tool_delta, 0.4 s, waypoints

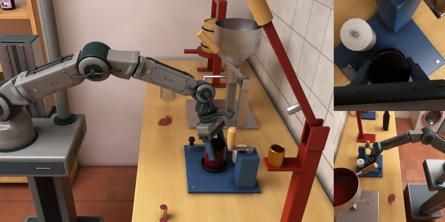R 181 695 927, 27 94 -19, -56 -1 -83, 72. Camera 776, 0 50 87, 100 -1 0

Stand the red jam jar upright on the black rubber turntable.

R497501506500500499516
